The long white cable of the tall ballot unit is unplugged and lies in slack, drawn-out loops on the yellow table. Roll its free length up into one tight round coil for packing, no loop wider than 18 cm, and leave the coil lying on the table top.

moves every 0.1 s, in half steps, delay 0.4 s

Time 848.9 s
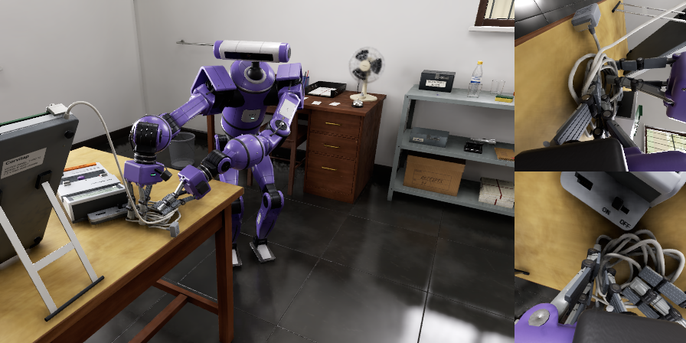C524 R412643498486597480557525578009e412603592 L426645512433541438470409472000e520614616

R503500497495534493500
R501500497495530493500
R502500499499508498500
R504500499503482503500
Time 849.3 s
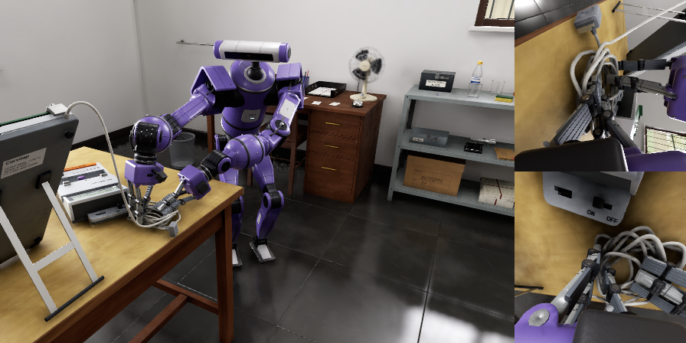C524 R412643498485597480576524560009e414604592 L426645512433541438470409472000e520614616

R504498499504468505500e491494503
R504498499504464505500
R502500499504464505500
R502500499504464505500
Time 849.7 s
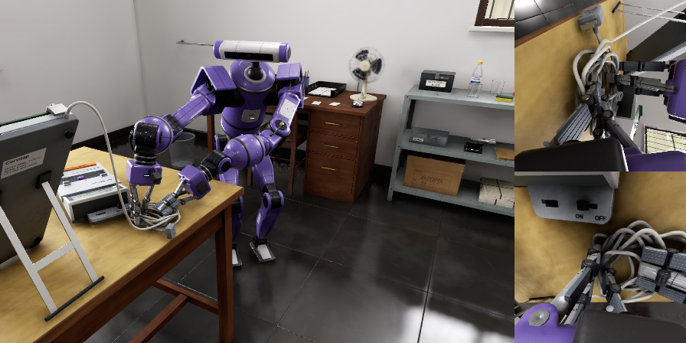C524 R412643498485597481586522547010e415604591 L426645512433541438470409472000e520614616

R501500502505464507500
R501500502505464507500
R500502500505464507500
R498502501504468505500
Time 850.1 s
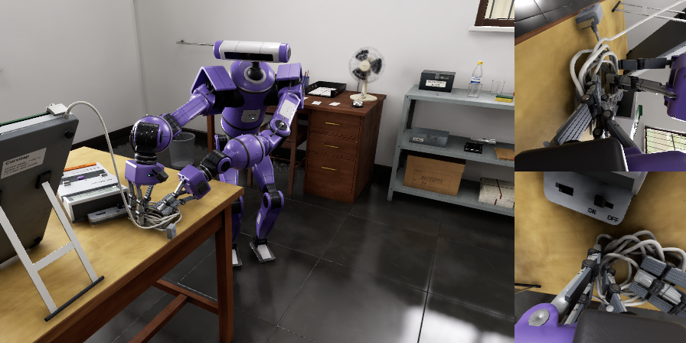C524 R413643498486597480570524567009e413603592 L426645512433541438470409472000e520614616

R499502503503488501500
R501500504499510498500
R503500503497520497500
R503502503496522495500
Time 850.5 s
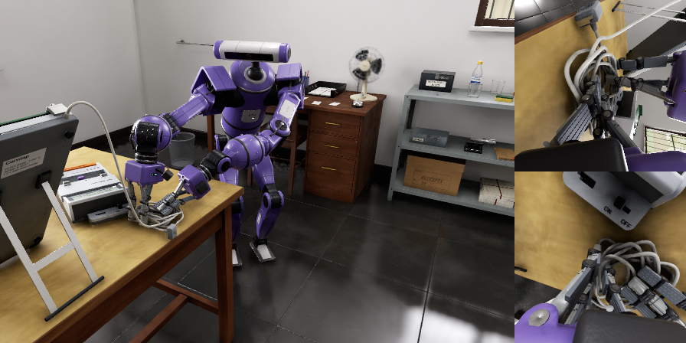C524 R413643498486597480549525584009e412603592 L426645512433541438471409472000e520614616

R503502501499514496500
hold
L500500500
hold
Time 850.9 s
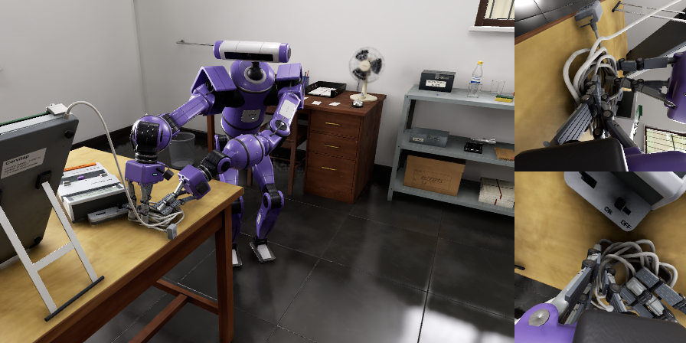C524 R413643499486597480551525583009e411604593 L426645512433541438471409472000e520614616

hold
hold
hold
L504482505498500501500
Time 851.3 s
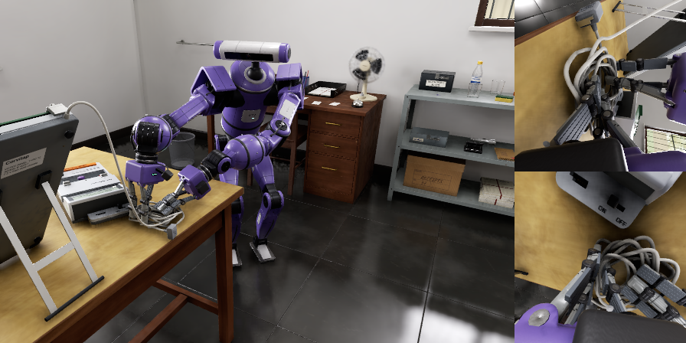C524 R413643499487597480556524579009e412604593 L426645512433541438470409472000e520614616

L507464508497500503500e530508495
L510458509497500503500e531508497
L510460509497500503500
L513460512497500503500
R500500500 L516462515497500503500
L521464522
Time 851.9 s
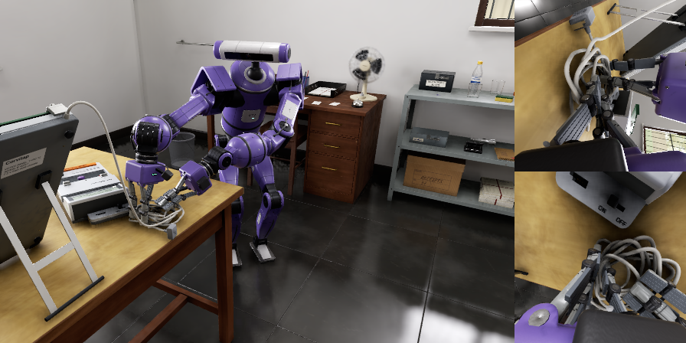C524 R413643499487597480556524579009e412604593 L427640513432539438472408473000e523615616

L526470529499500503500
L531476533
L537480536501500504500
L543486542507498506500
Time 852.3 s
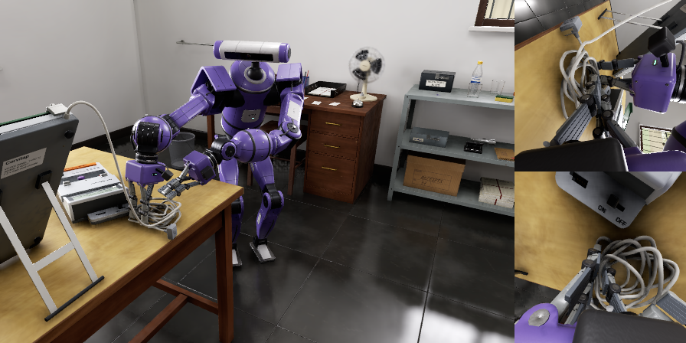C524 R413643499487597480556524579009e412604593 L430631517432536437473407475000e531616615

L549492546511496507500
L553498546513496506500
L556500548515496507500
L557502550515494507500
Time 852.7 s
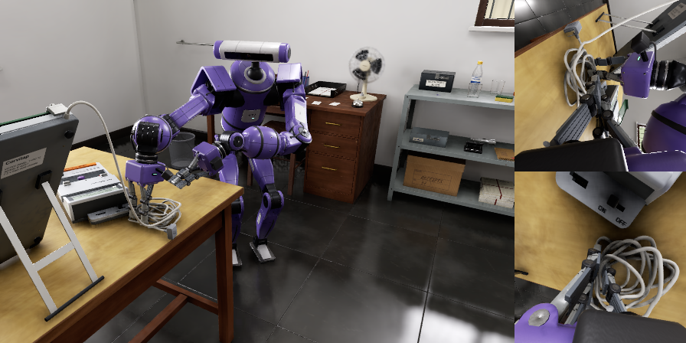C524 R413643499487597480556524579009e412604593 L438626524432535436476406474000e542621616

L557502550515494507500
L554504548515494507500
L551502545515496507500
L532502529510498505500
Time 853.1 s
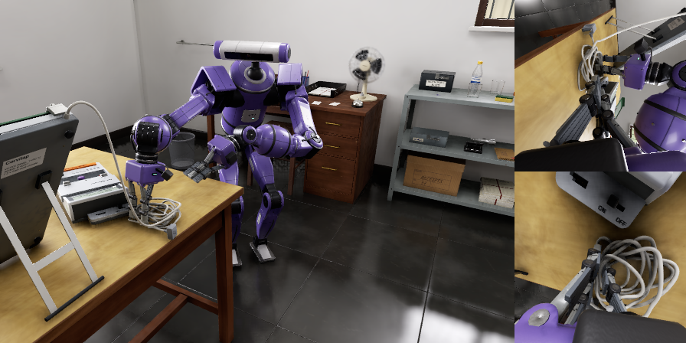C524 R413643499487597480556524579009e412604593 L450625535432538437482408464000e555628620

hold
hold
hold
hold
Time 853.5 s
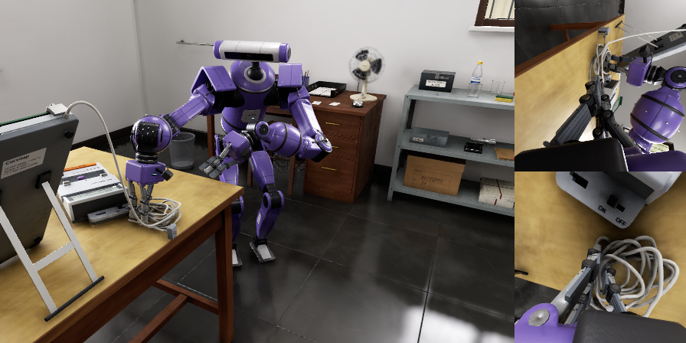C524 R413643499487597480556524579009e412604593 L461625545433541438489412454000e566633626

hold
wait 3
R500498500500500500520
R501496502500500500540
R501494502500502500540
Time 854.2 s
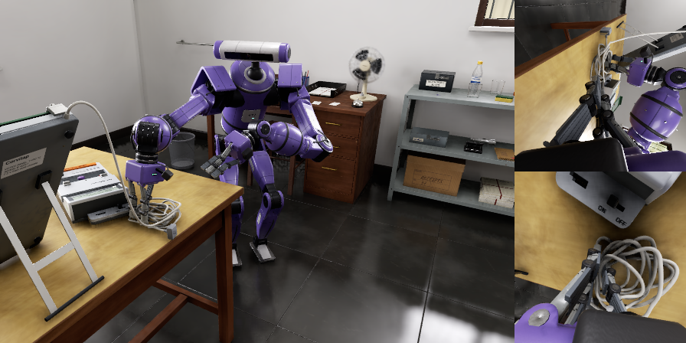C524 R413643499487597480556524579009e412604593 L461625546433541438489412454000e567634627

R500496500500502500540
R499496498
R500496500
hold
hold
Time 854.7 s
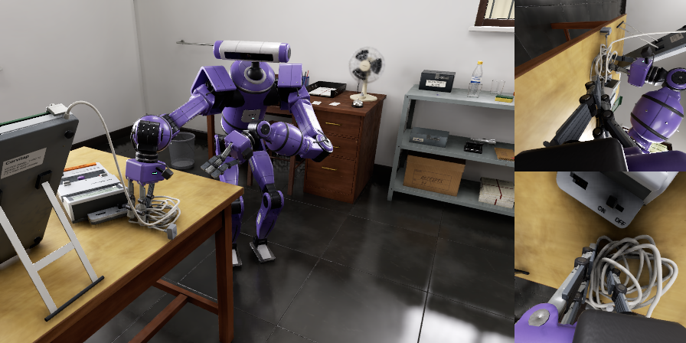C524 R413642499487597480556524579025e411604593 L461625546433541438489412454000e567634627

hold
hold
hold
hold
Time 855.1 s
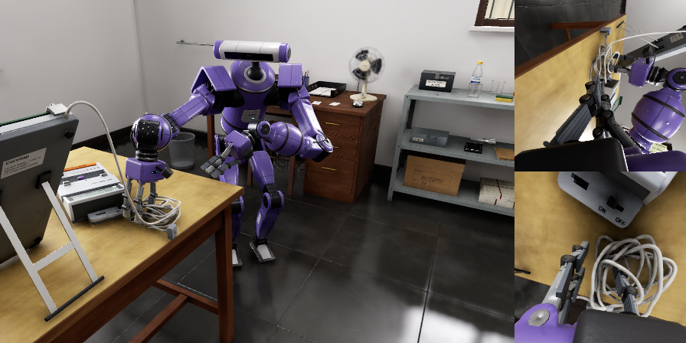C524 R413641499487597480557524579053e411603593 L461625546433541438489412454000e567634627

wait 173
R504500499499504492497 L478500480493502498500
R508502499499510485500 L454500462486504497500
R508504499500514483500 L442500453485506495500
R510502498500514483500 L445498454485506495500
R510498498498514484500 L445496454484504497500
R509500501498514484496 L446498456484504497500
R505502502498514490500 L448502457485504495500
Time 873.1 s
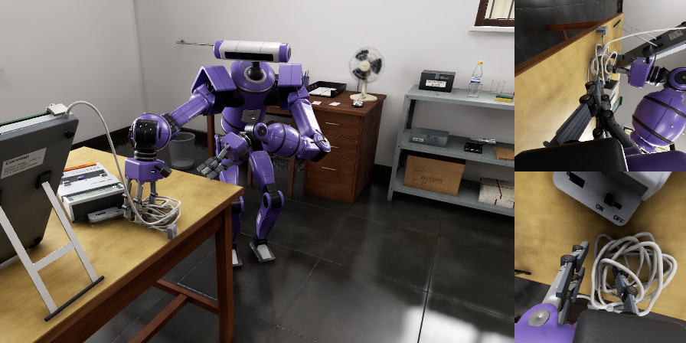C524 R414641499491598480561521577053e412604593 L457625541432539438487410458000e563632625

R501502504500512496500 L453502458488504496500
R500500504500512496500 L459506464492504495500
R499500503500512496500e491498505 L465510468495502493500
R499502503499508498500 L471516472499502492500
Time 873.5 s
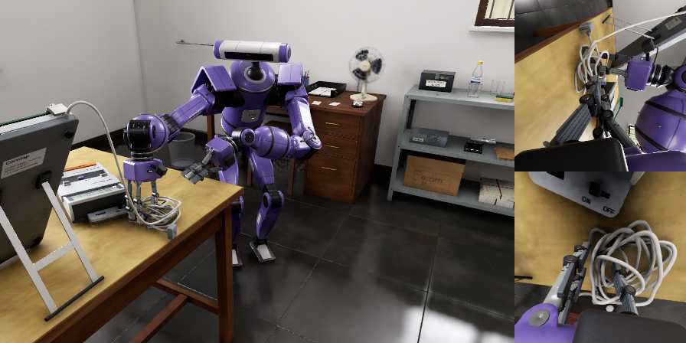C524 R416642499501598480571513569046e412604593 L445625531431534436482407469000e552627620

R500504500500504500497 L477520477502502493500
R500506500 L482522481502500495500
R500506500500502500500 L486524486502500495500
L492526490502500495500
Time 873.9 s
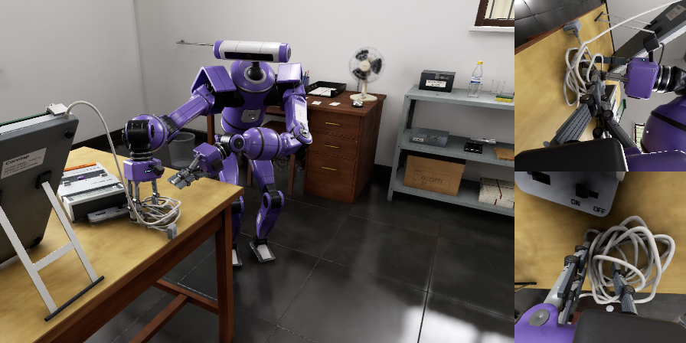C524 R416642500503598479578511562046e410605593 L436627523431533436477406475000e541621616

R500504500500502500500 L493528494503500497500
R500506500 L495530493503500497500
R500506500500502500500 L493528492503500497500
R500504500 L493528492503500497500
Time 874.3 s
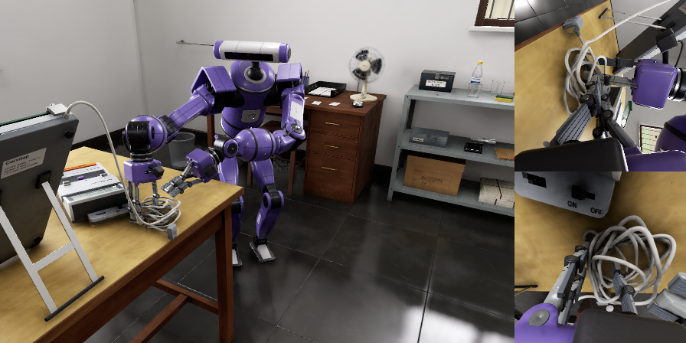C524 R416643500502598479579511561046e410605594 L432631519432537437473407474000e534617615

R500504500499502498500 L493528494503500497500
R500504500 L493530494503500497500
R497504499 L492530495503498497500
R490502495499500503500 L496518495
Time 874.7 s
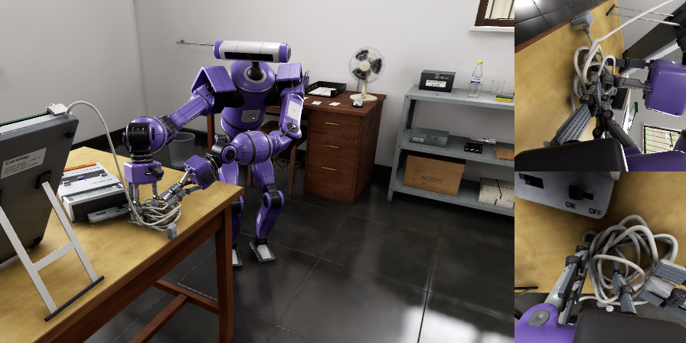C524 R416644500502598479580511559043e410606594 L430638517433541438470409472000e531616615

R481500490
R477498485497502503500 L499504498
R477498483495502504500
R477498485495500504500
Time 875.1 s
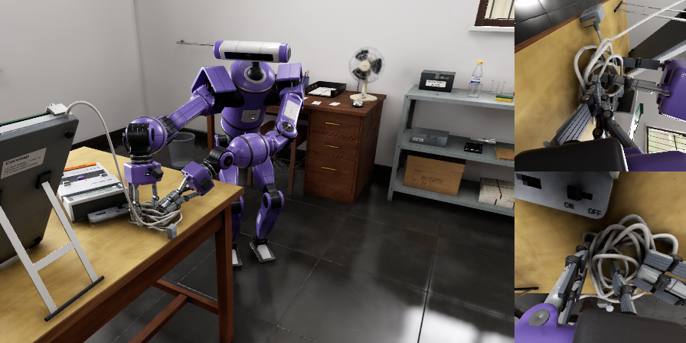C524 R416644500503598479580511559043e410606594 L429644515434544439468410470000e526616615

R476500486495500504500
R476500486495500504500 L500504500
R477498483493500505500
R477498483493502505500
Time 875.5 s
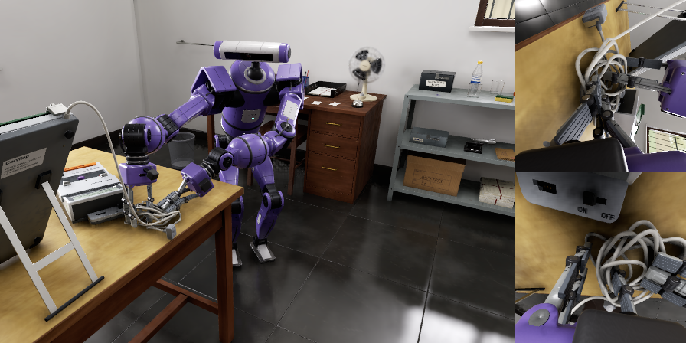C524 R412644497500597477580514558043e411604593 L429645515434544439468410470000e525616616

R478500487495502504500
R494500496499500503500
R510498505503498501500
R521498511506496498500
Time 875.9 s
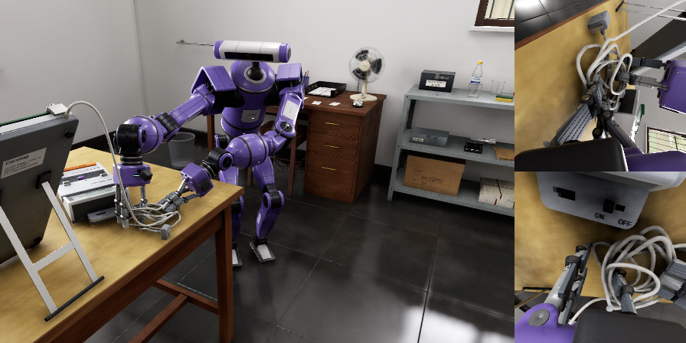C524 R407644494498596473580518558044e411603593 L428645515434544439468410470000e525616616

R524498513506496498500
R524500514506496498500
R522500513506498498500
R514500508504498499500
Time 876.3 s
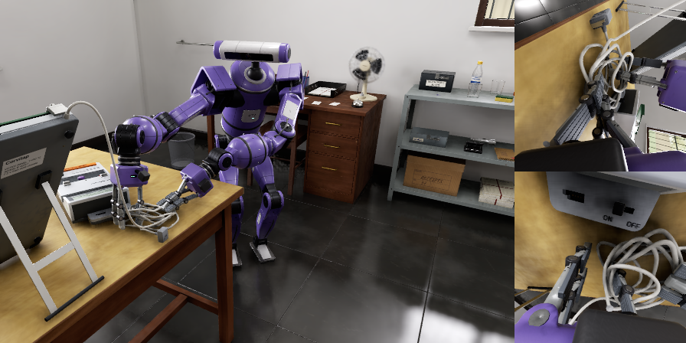C524 R406644493496596473580519557044e411602592 L428645515434544439469410470000e525616616

R505500502
hold
hold
R504498500502498499507
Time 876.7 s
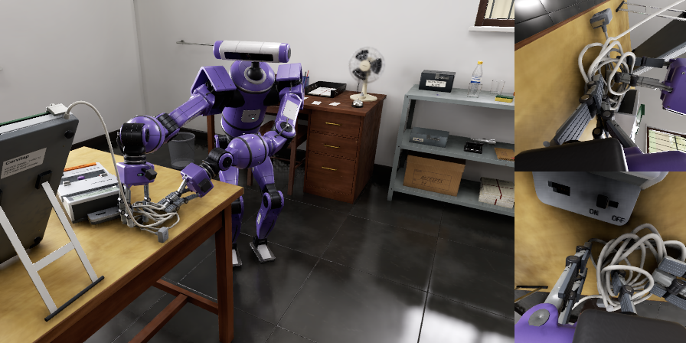C524 R411643496498597477578516560043e411603592 L428645515434544439468410470000e525616616

R510496503503496501500
R511496502503496501500
R510496503503496501500
R506484504
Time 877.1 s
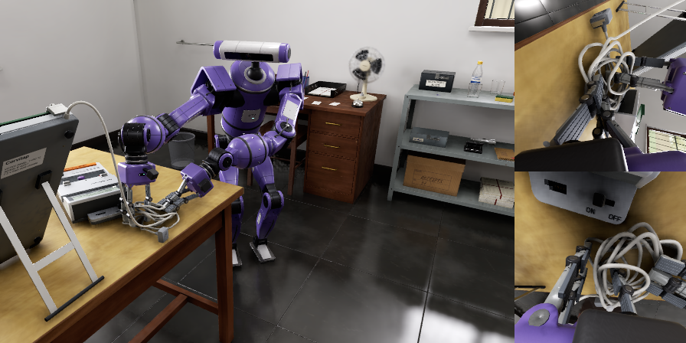C524 R411643497499597477578515561043e411603592 L428645515434544439468410470000e525616616

R504470505498496501500
R502462506498496501500
R501462504498496501500
R503464503
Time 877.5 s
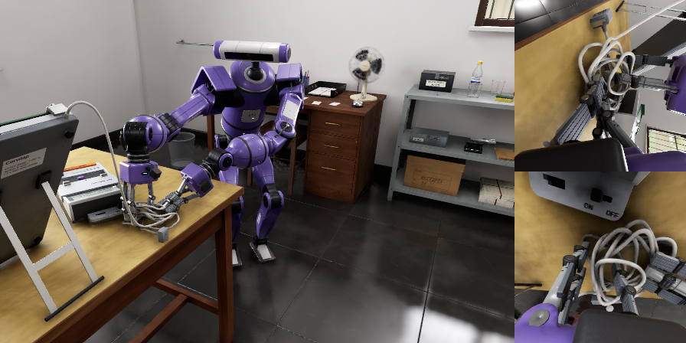C524 R413642497499598479576515563050e413603592 L428645515434544439468410470000e525616616

R504464505500496500500
R502462506498496501500
R500462504498496501500
R501464504498496501500
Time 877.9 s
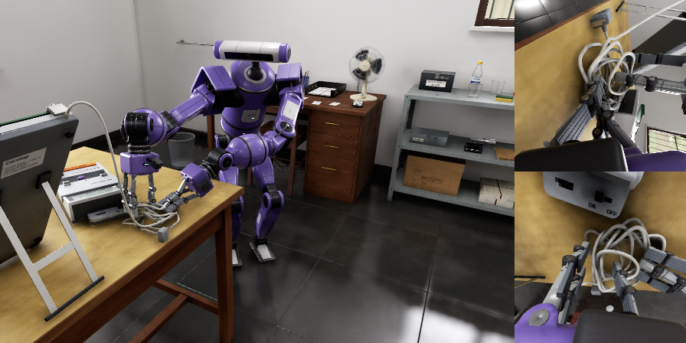C524 R414635498498597478574516565050e411601592 L428645515434544439468410470000e525616616

R505466502499496503500
R519478493498492505500
R531492485495486508500
R523500487
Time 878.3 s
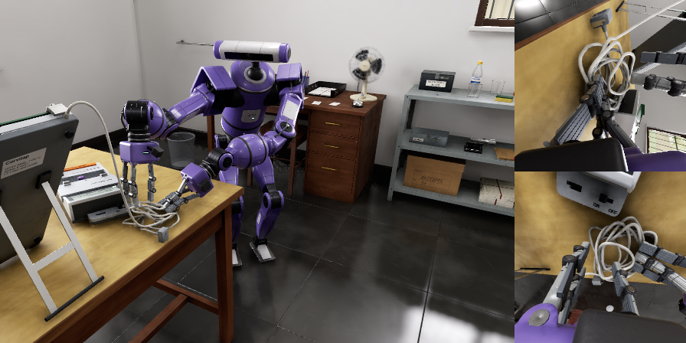C524 R414627499499597476572517567050e410598592 L428645515434544439468410470000e525616616

R506498493e499494503
hold
hold
R519502489497486503460
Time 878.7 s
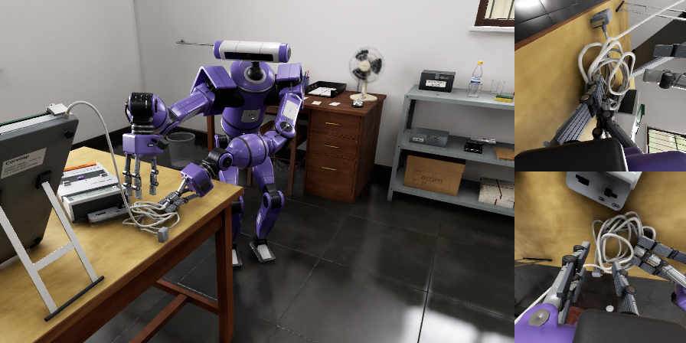C524 R418622498497596474567522571050e412596591 L428645515434544439468410470000e525616616

R537502478494474507460
R545500473494470507460
R543498473494468507500
R543498473492468507460
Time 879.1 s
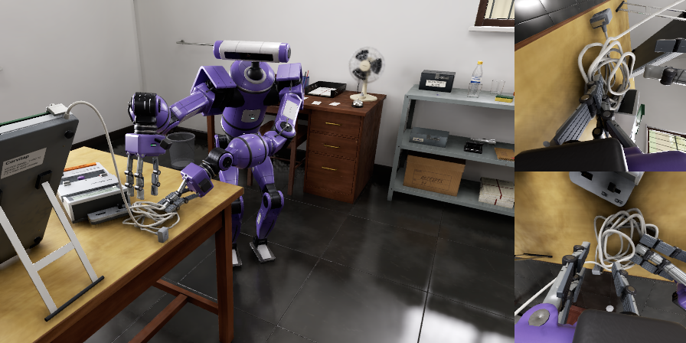C524 R419621497496596473566523572050e412595591 L428645515434544439468410470000e525616616

R542500474493470509500
R539502473492472507500
R536504472492472507500
R528506473489472506500
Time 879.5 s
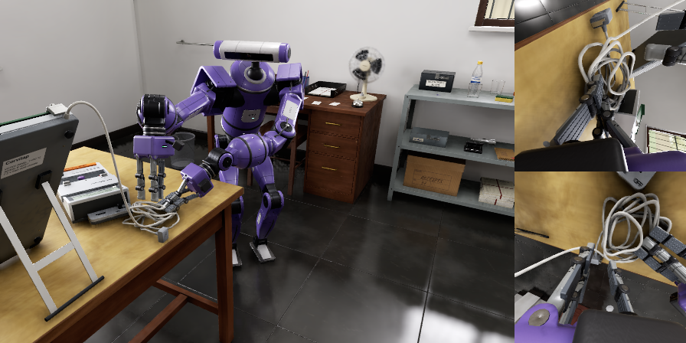C524 R428621492498595468548529583024e417595589 L428645515434544439468410470000e525616616

R524508472486474507500
R517512470484478508500
R516514469483478506500
R514518469485478506500
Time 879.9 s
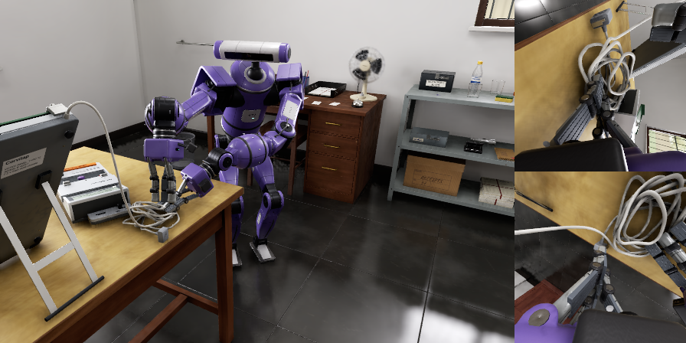C524 R436622487500593463526536590000e422594587 L428645515434544439468410470000e525616616

R511522472488482507500
R507526474489486506500
R504530475492488507500
R498536477496492506500
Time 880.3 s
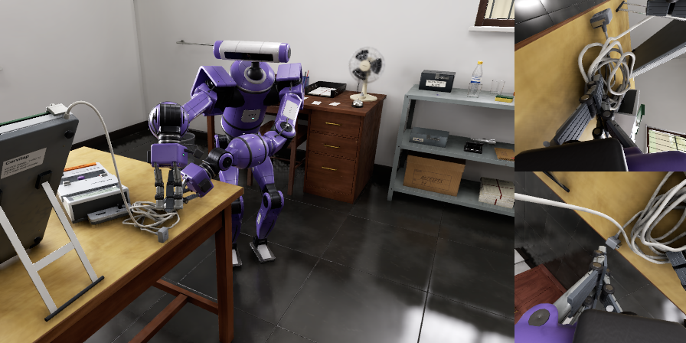C524 R441624480503588453507547588000e423597587 L428645515434544439468410470000e525616616

R497536480498494505500
R496534484497496503500
R496532489497498503500
R495534493
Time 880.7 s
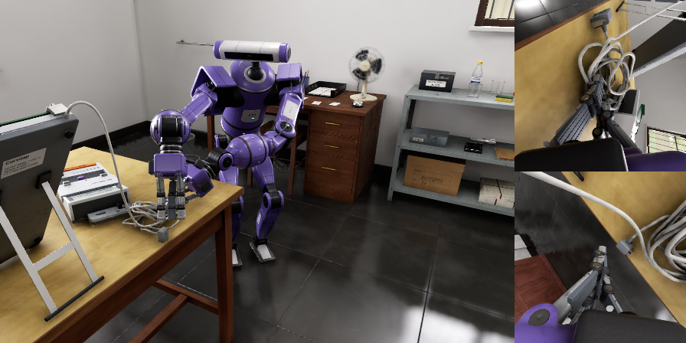C524 R443630474505585447494553585000e424600587 L428645515434544439468410470000e525616616

R497532492
R498530494
R496528495
R497518497
